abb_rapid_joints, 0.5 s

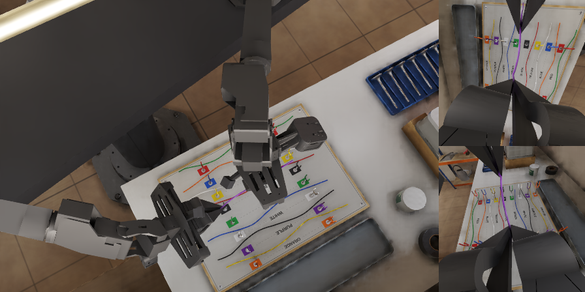R joints 40 35 76 51 35 101, 484 7 936, 20 75 -63, 98 -15 14, 1. L joints 44 44 37 -7 91 115, 493 90 981, 18 -1 -98, -94 31 -18, 1. Camera 578 -54 1692, -24 18 -95, 63 78 -1
T_ROB_R: MoveAbsJ [40.3,35.1,75.7,50.8,34.8,100.9], vmax, fine, tool0;
T_ROB_R: g_MoveTo 0.7;
T_ROB_L: MoveAbsJ [43.6,43.9,37.1,-6.6,90.8,115.0], vmax, fine, tool0;
T_ROB_L: g_MoveTo 1.2;

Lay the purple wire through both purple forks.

T_ROB_R: MoveAbsJ [40.4,35.1,75.7,50.8,34.8,100.9], vmax, fine, tool0;
T_ROB_R: g_MoveTo 0.0;
T_ROB_L: MoveAbsJ [44.0,43.7,39.8,-8.3,91.0,114.0], vmax, fine, tool0;
T_ROB_L: g_MoveTo 0.0;
